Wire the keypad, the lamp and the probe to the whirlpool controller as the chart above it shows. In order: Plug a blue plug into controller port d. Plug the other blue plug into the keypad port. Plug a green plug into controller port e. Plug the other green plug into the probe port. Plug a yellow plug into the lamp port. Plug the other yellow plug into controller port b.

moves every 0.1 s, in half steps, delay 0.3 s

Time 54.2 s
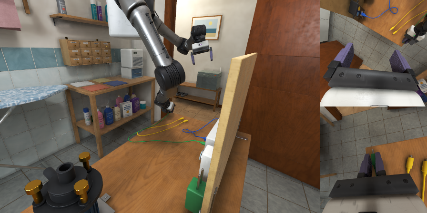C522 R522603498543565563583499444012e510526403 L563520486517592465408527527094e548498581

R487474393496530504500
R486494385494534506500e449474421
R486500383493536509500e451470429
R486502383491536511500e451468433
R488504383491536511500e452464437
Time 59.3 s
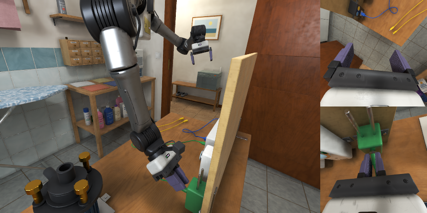C522 R518595331563565458445500416012e472485348 L563520486517592465407527527094e548498581

R519494487
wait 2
R515496489
R512496493
R506498496498500498500
R502498498
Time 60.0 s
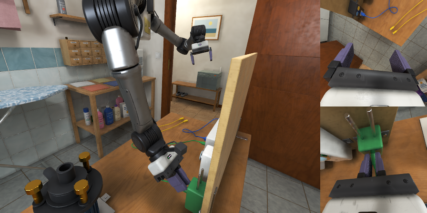C522 R519595331563565458445500416012e472485348 L563520486517592465407527527094e548498581

R498500502500500500500
R494502504
hold
R492502505
hold
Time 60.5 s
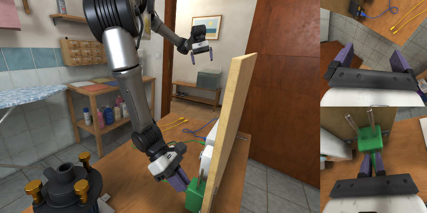C522 R519595331563565458445500417012e472485349 L563520486517592465407527527094e548498581

hold
R498500502500500500500
hold
hold
hold
R500500500
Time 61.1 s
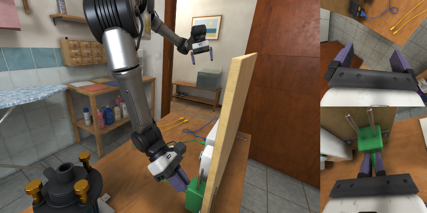C522 R519595331564564458445500417012e472485349 L563520486517592465408527527094e548498581

hold
hold
hold
R500500500500500500516
hold
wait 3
